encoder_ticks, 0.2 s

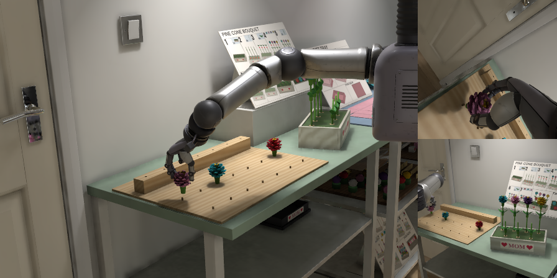R joints 94 0 67 65 -116 -74 89, 598 65 837, -3 -12 -99, 96 -29 1, 43, tips 13 9 104, 20 65 105, 5 64 105, -8 36 47. Torso joints 719. Base. Camera 102 1307 1311, 31 -91 -27, -95 -31 -5
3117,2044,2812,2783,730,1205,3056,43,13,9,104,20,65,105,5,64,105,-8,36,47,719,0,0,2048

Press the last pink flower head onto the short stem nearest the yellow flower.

3188,2160,2836,2950,737,1163,3066,28,15,39,97,18,49,102,4,50,102,-8,36,47,720,0,0,2048
